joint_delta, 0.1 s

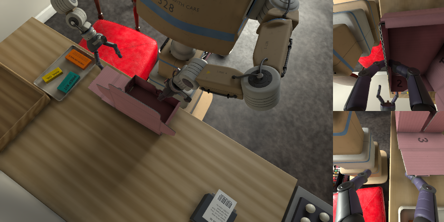R joints 47 77 -86 121 -34 5 125, 240 -249 24, 5 64 -76, 100 -8 0, 80, tips 0 -49 146, 0 48 147. L joints 95 14 -118 115 -42 -8 1, 280 35 58, -5 -37 -93, 100 -8 -2, 0, tips 0 5 145, 0 -7 146. Torso joints 516. Base. Camera 698 216 945, -37 -13 -92, -48 88 6

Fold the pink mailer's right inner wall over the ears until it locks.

R528513523554467486545501t500500500i500500500 L488499491518506449496500t500476484i500537473 B500500500
